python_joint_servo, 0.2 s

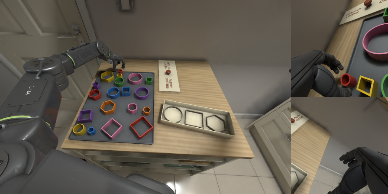R joints -6 124 23 118 -78 57 -136, 466 -294 321, 0 0 -100, 100 0 0, 81, tips 13 -10 103, 18 89 104, 3 90 105, -11 90 102, -24 88 86. L joints 81 46 -94 46 113 -45 -34, 673 385 46, 0 0 -100, -91 41 0, 41, tips 13 -12 105, 20 -65 106, 5 -66 105, -9 -33 56, -18 -33 50. Torso joints 704. Base. Head 18 51. Camera 126 24 529, 60 20 -77, 32 -95 0
right.servo_j([-0.107, 2.166, 0.397, 2.064, -1.363, 0.995, -2.374])
right.gripper.move(0.081)
right.move_thumb(0.013, -0.010, 0.103)
right.move_index(0.018, 0.089, 0.104)
right.move_middle(0.003, 0.090, 0.105)
right.move_ring(-0.011, 0.090, 0.102)
right.move_little(-0.024, 0.088, 0.086)
left.servo_j([1.408, 0.796, -1.640, 0.801, 1.972, -0.787, -0.590])
left.gripper.move(0.041)
left.move_thumb(0.013, -0.012, 0.105)
left.move_index(0.020, -0.065, 0.106)
left.move_middle(0.005, -0.066, 0.105)
left.move_ring(-0.009, -0.033, 0.056)
left.move_little(-0.018, -0.033, 0.050)
torso.move(0.704)
base.move(0.000, 0.000, 0.000)
head.move(0.321, 0.883)

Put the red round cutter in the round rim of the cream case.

left.servo_j([1.374, 0.781, -1.627, 0.779, 1.979, -0.767, -0.612])
left.gripper.move(0.040)
left.move_ring(-0.009, -0.034, 0.056)
